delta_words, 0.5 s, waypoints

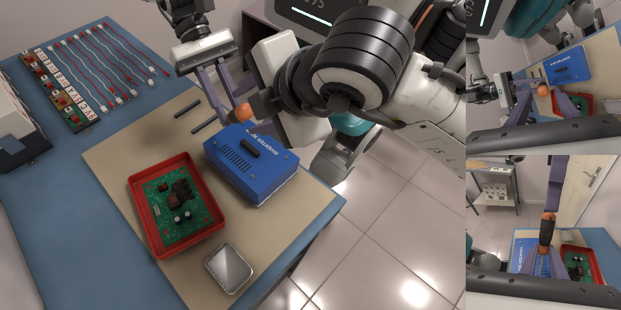R -22 410 381, 38 65 -66, -86 0 -50, 26. L 11 332 324, -32 77 56, 38 64 -66, 58. Base. Camera 614, -4 82 57, 100 5 0

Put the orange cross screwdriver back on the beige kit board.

R left 44 down 17 away 7 tipaway 7 cw 12 tipleft 3 close 26 L right 9 up 22 near 15 tipaway 0 B500500500
